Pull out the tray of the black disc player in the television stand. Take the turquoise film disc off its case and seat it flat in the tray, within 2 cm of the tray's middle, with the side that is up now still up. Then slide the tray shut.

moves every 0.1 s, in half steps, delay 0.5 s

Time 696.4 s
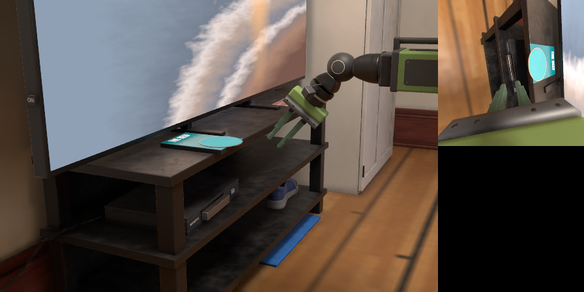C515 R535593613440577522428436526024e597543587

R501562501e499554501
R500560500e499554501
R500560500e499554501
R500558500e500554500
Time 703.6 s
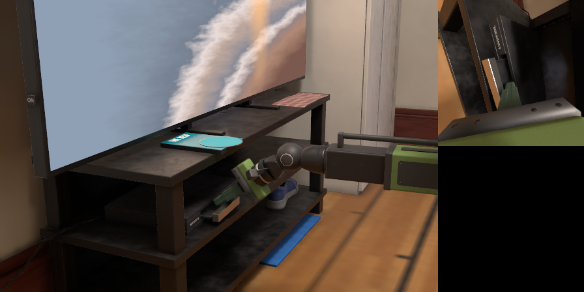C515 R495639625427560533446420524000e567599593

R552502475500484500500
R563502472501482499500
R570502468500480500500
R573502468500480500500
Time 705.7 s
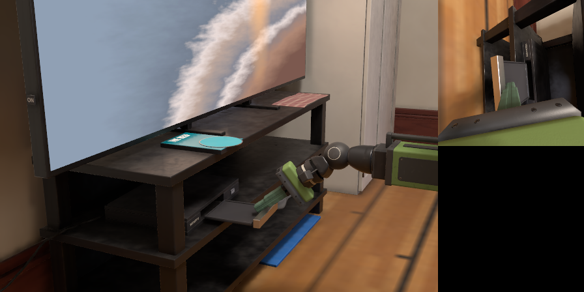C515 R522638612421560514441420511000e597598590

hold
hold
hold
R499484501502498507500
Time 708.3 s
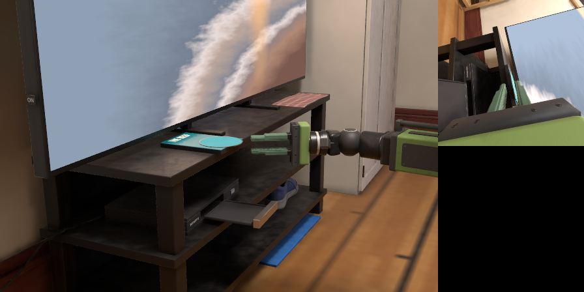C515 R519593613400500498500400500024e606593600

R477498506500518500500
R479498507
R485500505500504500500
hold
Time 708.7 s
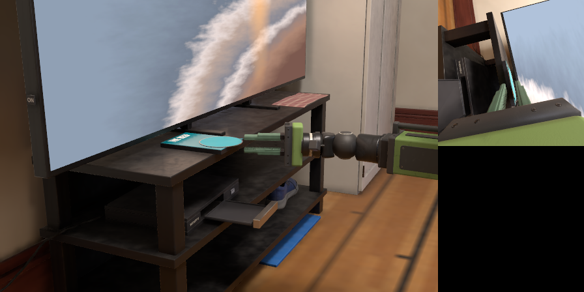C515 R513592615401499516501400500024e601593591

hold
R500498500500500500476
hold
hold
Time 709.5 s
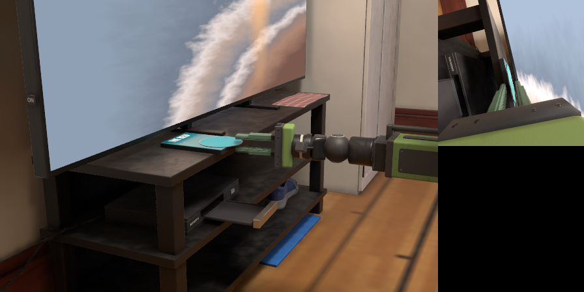C515 R509592616403499525501400500010e596593588

R516488498501488504500
R524488501501480504500
R531492502500472503500
R538494504500466503500
R544496504499462501500
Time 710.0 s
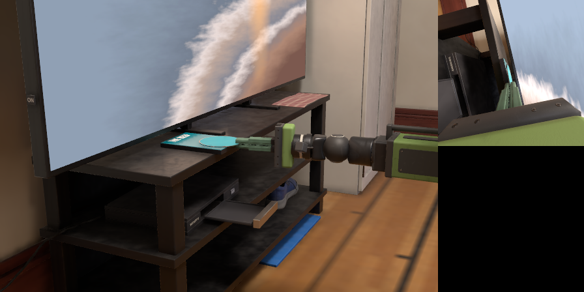C515 R509592616403499524501400500001e597593588

R545498502500458500500
R547498503500458500500
R548498505500458500500
R550500506500458500500
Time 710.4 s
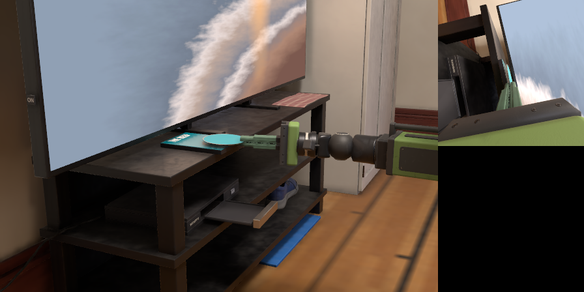C515 R514590616401496511504400500001e602593597

R551502508501458499500
R554504508501458499500
R552504509501460499500
R547504509501464499500
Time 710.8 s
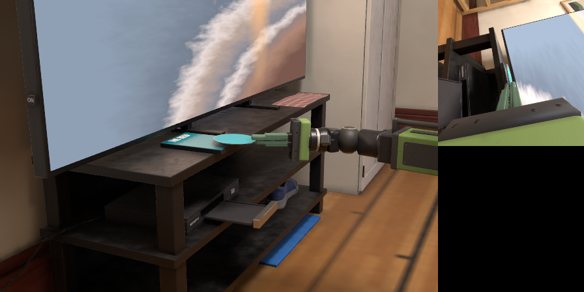C515 R522590616401496486504400501001e608593611

R537502508501472499500
R528502505500480500500
R517500503499488499500
hold
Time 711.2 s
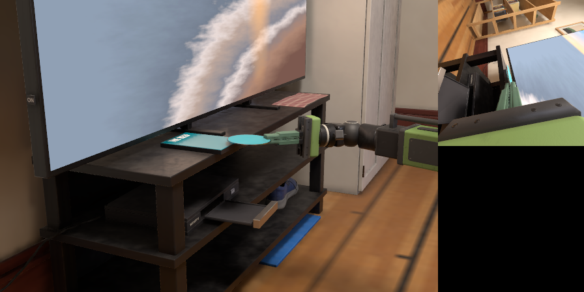C515 R531590618408497462503400501001e611593627

R501500501500498500500
hold
hold
hold
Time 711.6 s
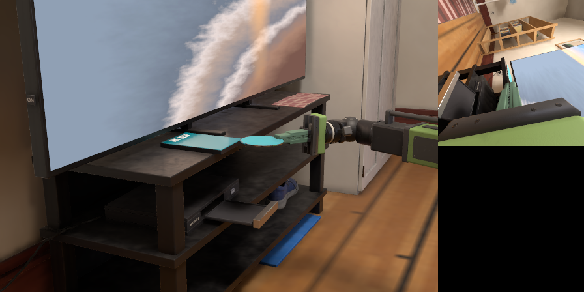C515 R538591619415497447502400501001e611593635

R500510500e500510500
R500524500e500524500
R500536500e500534500
R500534500e499534501
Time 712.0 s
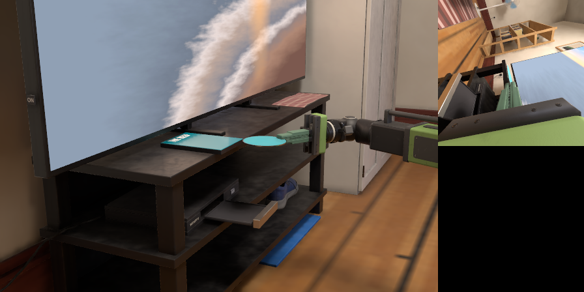C515 R539591619416497446502400501001e611593636

hold
hold
hold
hold
hold
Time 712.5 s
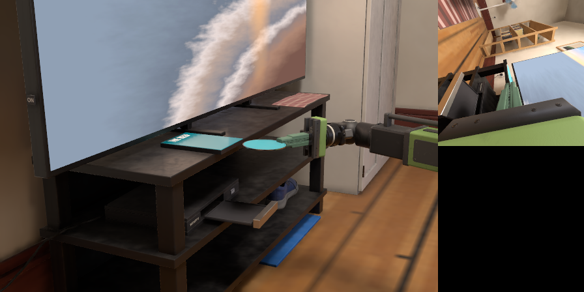C515 R539595619416498446502400501001e611598636

R499518501504500493500
R496536501508500486500
R494560503515498479500
R492578503518498473500
R479590507521498467500
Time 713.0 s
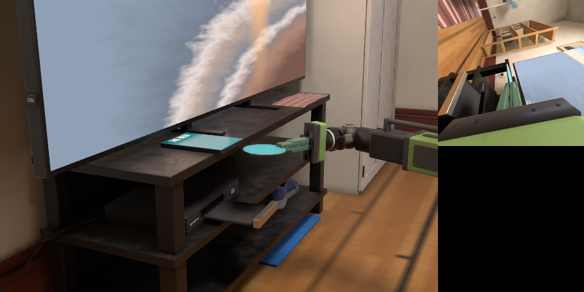C515 R539597619416497446502400501001e611599636

R463592509522500466500
R444586515522500469500
R432574518519498471500
R434560520514498477500
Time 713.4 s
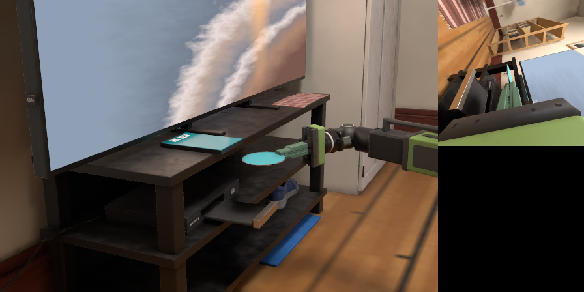C515 R538606619417511446491401494001e609599637

R441548515512500481500
R456534508510500487500
R469524498507500490500
R479518493504500493500
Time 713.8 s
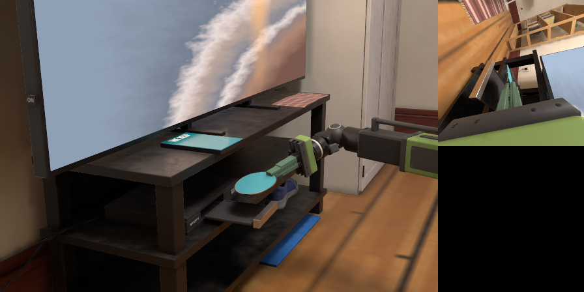C515 R529621622422533448472406481001e598599638

R483514492506502494515
R489510495
R494504497501500499500
hold
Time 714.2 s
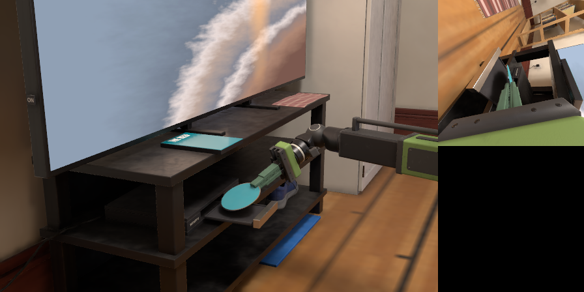C515 R520628623426544449464410476001e588599640

R501502499
R504512501503500494500
R507522504506500491500
R509528506508500489500
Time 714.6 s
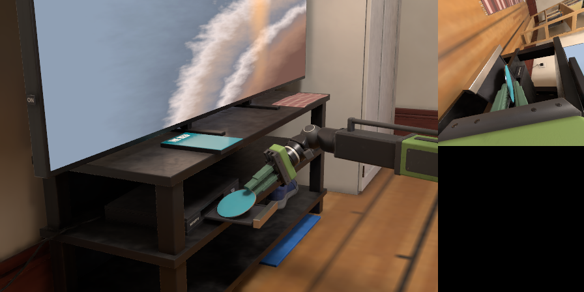C515 R518630622426547451461412474016e585599638

R510530507510500487500
R510528507508500489500
R507524507507500490500
R506518506506500491500
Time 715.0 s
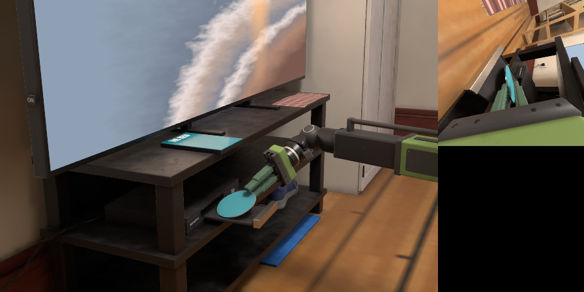C515 R518632622428549451459413473016e585599638

R507512504
R509506506
R510504507501500499500
R510500507
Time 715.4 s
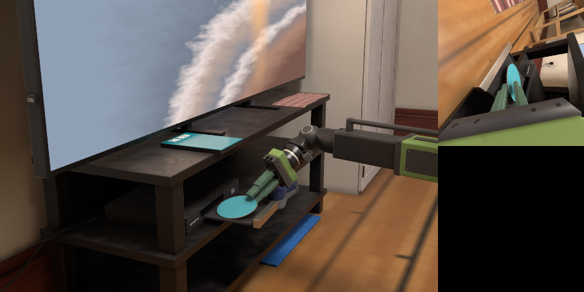C515 R520637624432557454453418468016e584599637

R511498508499500501500
R514490508497500503500
R517484511496500507500
R520474514493500510500
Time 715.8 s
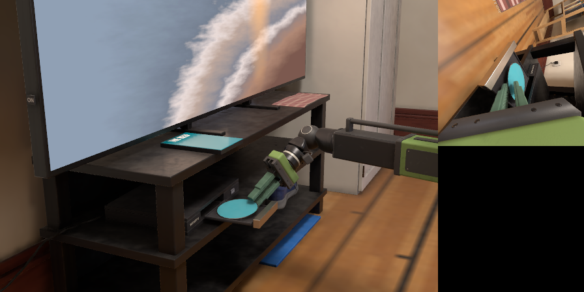C515 R521638625433559455451419467016e584599638

R521468515490500513500
R517476511
R509486506
hold
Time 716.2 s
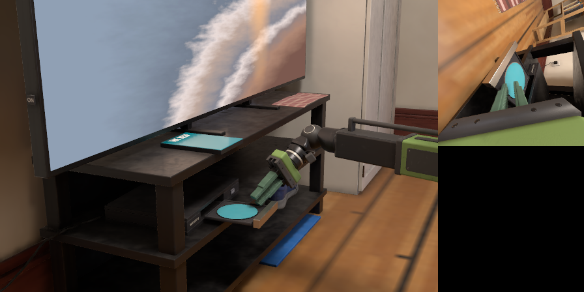C515 R524637626432557454453418468016e587599639

hold
R500498500500500500500
hold
hold
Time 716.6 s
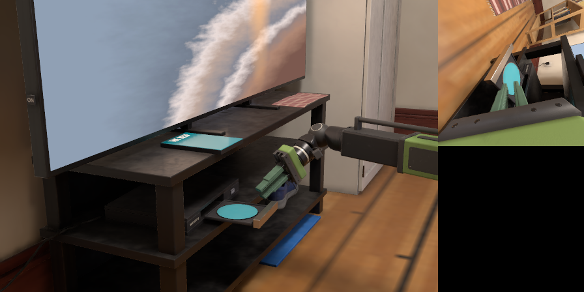C515 R527633628429551452458414472016e592599642

R517502494500508500484
R537502485501516499500
R560506475501526499500
R570510465503532494500
R561522448504536490500
R540534433507536484500
R516542426507532479500
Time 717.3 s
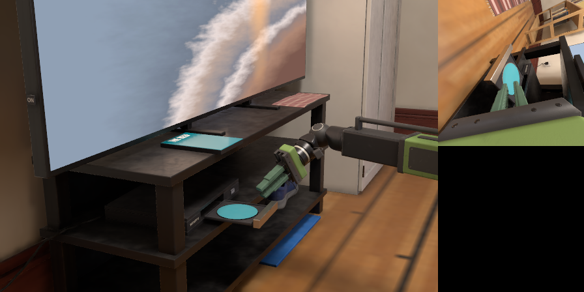C515 R528633628427551454457414473002e595599639

R496542432507528479500
R481530456504522484500
R469518481503516489500
R466508501
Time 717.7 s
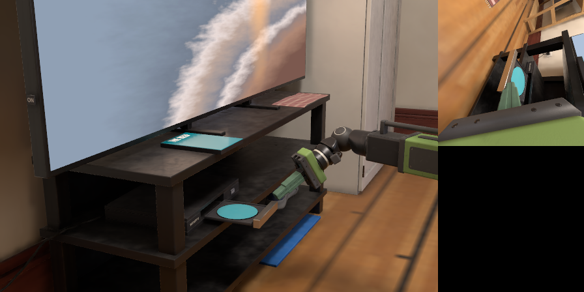C515 R539635620422555470449416481000e610599620

R468504508500504497500
R466500515500506500500
R459500519500510500500
R451500522500512500500
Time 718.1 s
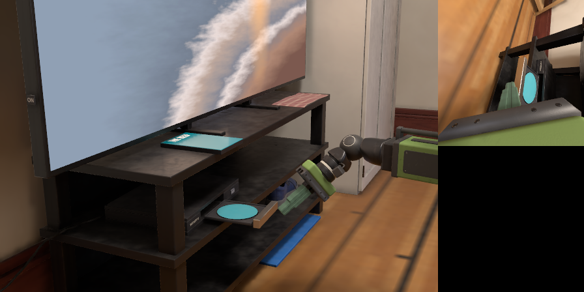C515 R538642610425564485437423487000e607599604

R447500524500512500500
R447500524500512500500
R447498524500512500500
R447498524500512500500
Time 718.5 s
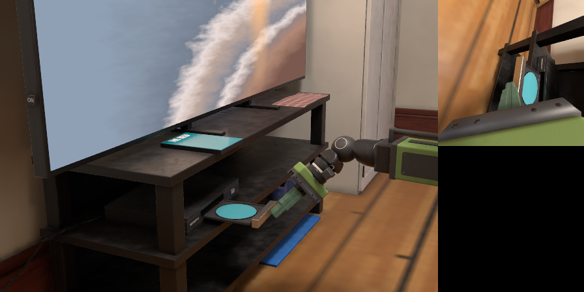C515 R532643611425566488435424490000e601599604

R445498522500512500500
R447498524500514500500
R445498522500514500500
R447498524500512500500
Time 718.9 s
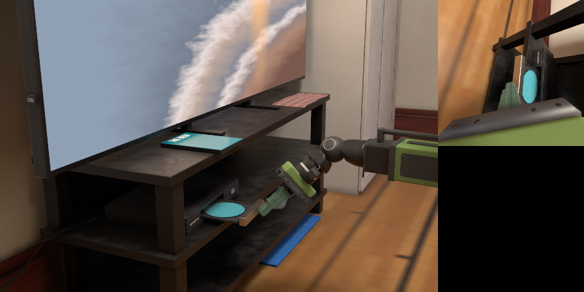C515 R523643615425566494435425495000e593599605

R447498524500512500500
R448498522500512500500
R449498521500512500500
R461498518
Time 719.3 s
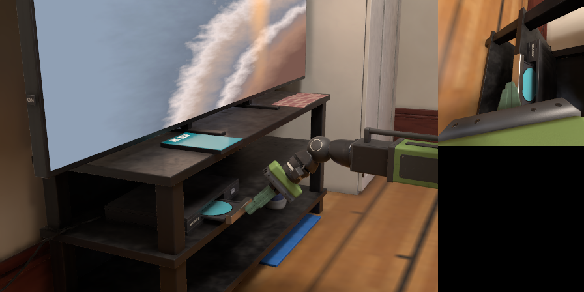C515 R514643619425566500434425500000e585599605

R472498512500504500500
R482498507
R486498506
R487498504
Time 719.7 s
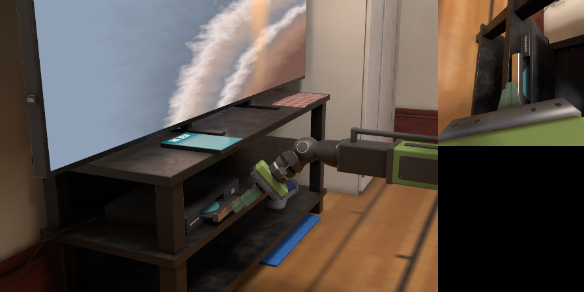C515 R505643623425566506435425505000e576599606

R487498504
hold
hold
hold
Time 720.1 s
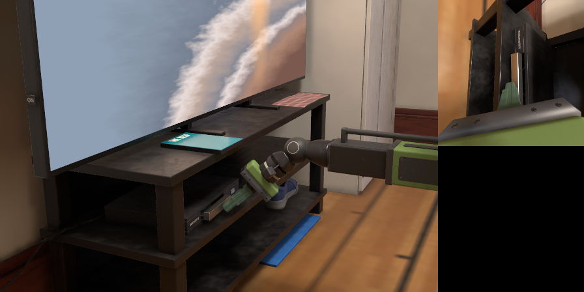C515 R500643625425566508435425507000e572599607

R515494495500500503500
R535488490500500506540
R555474481502500513540
R565462473503500520540
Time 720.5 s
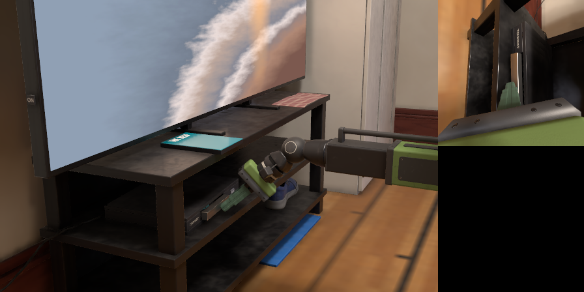C515 R499643625425566508435425507000e571599607

R569446469503500528540
R567438468503500531540
R556442474503500528540
R541454481502500521540
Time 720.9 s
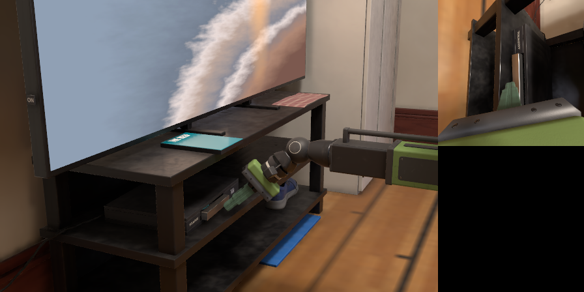C515 R504641624423563509438422507013e577599605

R522472491502500513539
R510488496
hold
hold
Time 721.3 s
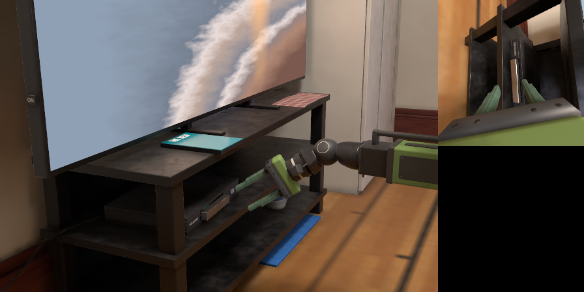C515 R516631618413548510452413505071e595599598

hold
hold
hold
hold
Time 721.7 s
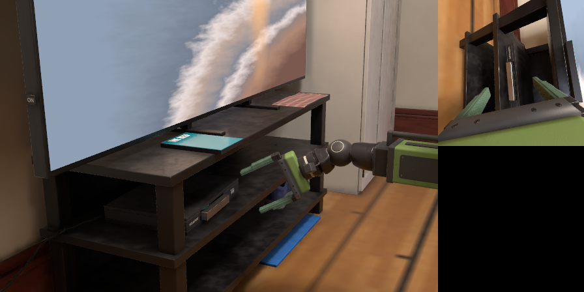C515 R519628617411543510457410505110e600599596

hold
hold
hold
hold
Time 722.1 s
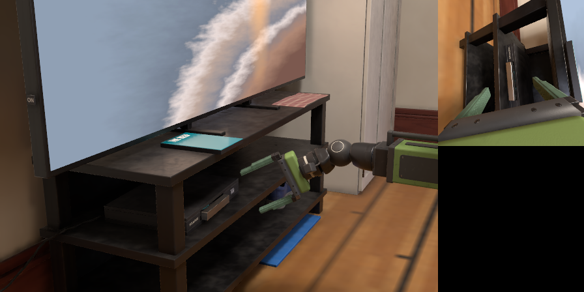C515 R519628617411543510457410505110e600599596

hold
hold
hold
hold
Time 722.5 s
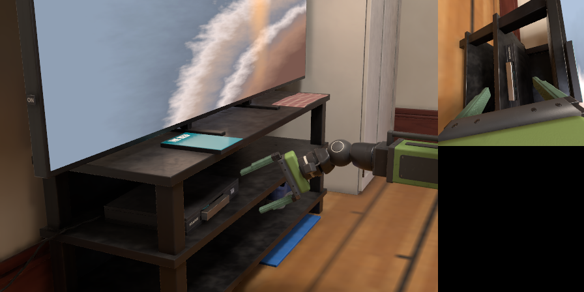C515 R519628617411543510457410505110e600599596

done
